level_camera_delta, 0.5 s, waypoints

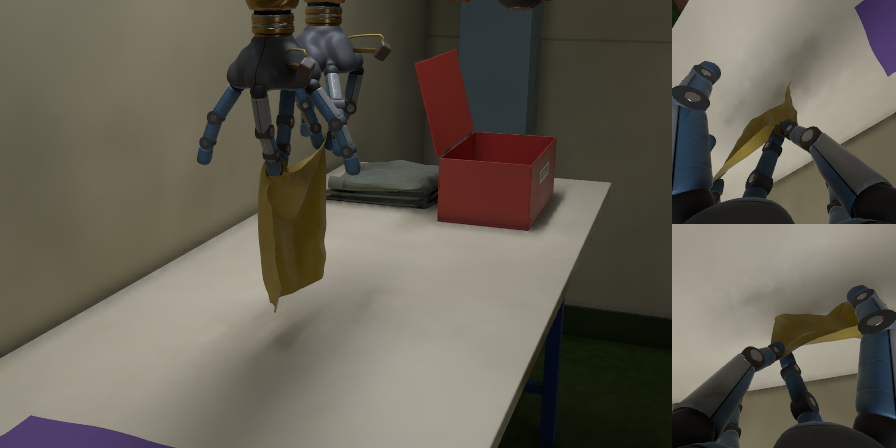R -25 285 1443, -3 100 -7, -97 -4 -25, 0, tips 0 -12 183, 116 0 177, 0 4 181, -115 0 177. L -89 285 1271, 0 100 0, -32 0 -95, 0, tips 0 8 182, 116 0 177, 1 -10 184, -115 0 177. Base. Camera 589, 0 29 96, 100 1 0

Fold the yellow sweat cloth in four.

R500500499t500531480m500463475 L499500500t500471482m499540473 B500500500
